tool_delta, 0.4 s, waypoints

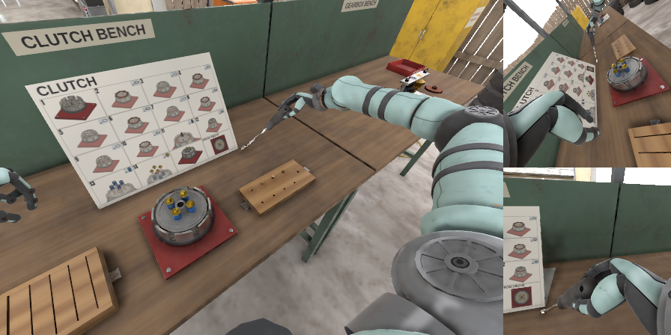R 125 382 633, -70 71 -8, -12 0 99, 25, tips 12 20 104, 21 58 105, 5 57 105. L -369 327 202, 0 100 0, -38 0 -92, 5, tips 13 -27 105, 13 -52 106, 6 -37 62. Base. Head -29 41. Camera 550, 3 71 70, 100 -5 0

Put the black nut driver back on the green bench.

R490500510500500500486t504531487i497482494m500485494 L500500500502500501501t500500500i500500500m500500500 B500500500
